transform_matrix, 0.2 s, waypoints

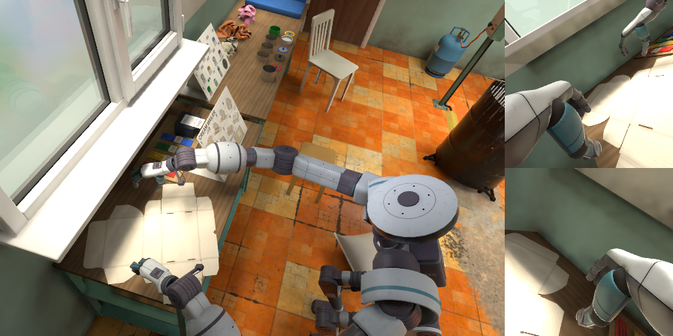R 1109 -117 105, 29 7 -95, 92 24 30, 68, tips 22 14 153, 30 102 155, 6 103 154. L 923 257 107, 28 -10 -95, -92 25 -30, 68, tips 21 -14 153, 30 -102 155, 6 -102 154. Base. Camera 610 645 1328, 4 -64 -77, -97 -22 13
right matrix: -0.246 0.925 0.291 1.109 0.969 0.237 0.066 -0.117 -0.008 0.298 -0.954 0.105; gripper: 0.068; thumb: 0.022 0.014 0.153; index: 0.030 0.102 0.155; middle: 0.006 0.103 0.154
left matrix: -0.273 -0.919 0.283 0.923 -0.962 0.255 -0.100 0.257 0.019 -0.299 -0.954 0.107; gripper: 0.068; thumb: 0.021 -0.014 0.153; index: 0.030 -0.102 0.155; middle: 0.006 -0.102 0.154
base: 0.000 0.000 0.000

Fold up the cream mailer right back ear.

right matrix: -0.244 0.921 0.303 1.123 0.970 0.235 0.064 -0.118 -0.012 0.309 -0.951 0.078; gripper: 0.069; thumb: 0.022 0.013 0.153; middle: 0.006 0.102 0.154
left matrix: -0.270 -0.918 0.292 0.938 -0.963 0.252 -0.098 0.257 0.017 -0.307 -0.951 0.080; gripper: 0.069; thumb: 0.022 -0.013 0.153; index: 0.030 -0.103 0.155; middle: 0.006 -0.103 0.155
